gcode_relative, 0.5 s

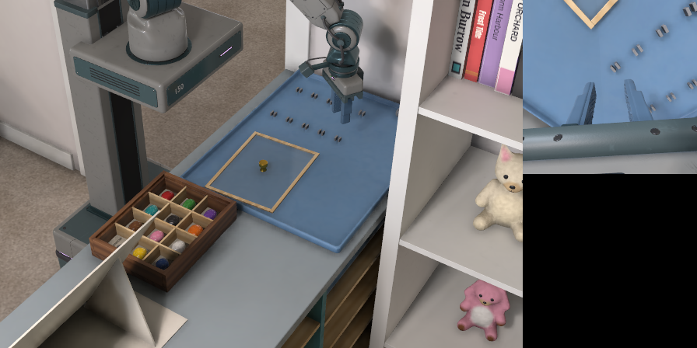R 573 20 95, 0 5 -100, -83 56 3, 34. Base. Camera 1302 -1418 1291, -42 63 -65, 84 55 0

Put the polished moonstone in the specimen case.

G91 G1 X26.9 Y65.5 Z-0.2 A0.5 B-1.3 C20.0 S34.1
